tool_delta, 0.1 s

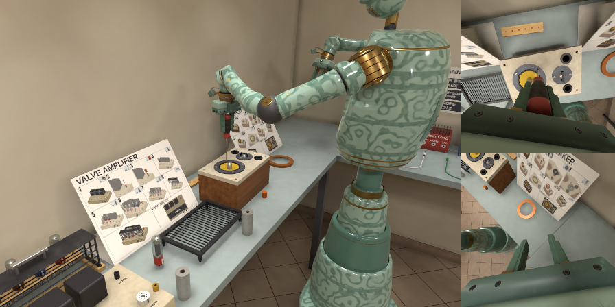R 448 341 1750, -41 89 -18, -39 1 92, 40. L -15 443 1285, -1 100 1, 82 0 57, 29. Base. Camera 735, 0 40 92, 100 0 0

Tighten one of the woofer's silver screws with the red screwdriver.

R501500500 L501499500500499544472 B500500500
